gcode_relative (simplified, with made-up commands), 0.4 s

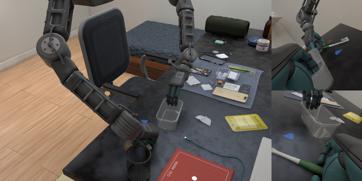R 418 -418 748, -23 18 -96, 58 81 1, 16, tips 17 25 106, 17 69 108, 6 43 74, -10 40 66. L 448 -176 795, 1 -36 -93, 0 93 -36, 35, tips 15 -21 124, 21 -72 125, 4 -72 125, -12 -73 122. Base. Camera 725 -1093 1467, -37 75 -54, 90 43 -2

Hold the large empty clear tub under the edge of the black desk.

T1 G91 G1 X0.0 Y0.0 Z-2.5 A0.0 B0.0 C0.0 S16.6
T2 G91 G1 X0.0 Y0.0 Z0.0 A0.0 B0.0 C0.0 S35.4
